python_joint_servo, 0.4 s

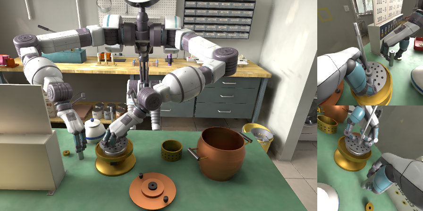R joints 104 61 -101 104 70 -38 18, 725 -253 894, 0 0 -100, 83 56 0, 16, tips 21 39 153, 30 75 154, 6 76 155. L joints 105 31 -99 92 82 -34 36, 748 -92 929, -21 -32 -92, -82 58 -1, 23, tips 25 -27 133, 25 -87 135, 9 -55 93. Torso joints 485. Base. Camera 1518 78 1482, -90 2 -43, 1 100 2
right.servo_j([1.809, 1.059, -1.754, 1.824, 1.217, -0.657, 0.315])
right.gripper.move(0.016)
right.move_thumb(0.021, 0.039, 0.153)
right.move_index(0.030, 0.075, 0.154)
right.move_middle(0.006, 0.076, 0.155)
left.servo_j([1.826, 0.536, -1.734, 1.604, 1.427, -0.595, 0.621])
left.gripper.move(0.023)
left.move_thumb(0.025, -0.027, 0.133)
left.move_index(0.025, -0.087, 0.135)
left.move_middle(0.009, -0.055, 0.093)
torso.move(0.485)
base.move(0.000, 0.000, 0.000)

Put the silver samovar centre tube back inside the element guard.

right.gripper.move(0.001)
right.move_thumb(0.022, 0.046, 0.151)
right.move_index(0.030, 0.071, 0.153)
right.move_middle(0.006, 0.074, 0.154)
left.servo_j([1.833, 0.539, -1.729, 1.611, 1.430, -0.603, 0.624])
left.gripper.move(0.021)
left.move_thumb(0.025, -0.030, 0.133)
left.move_middle(0.009, -0.054, 0.093)
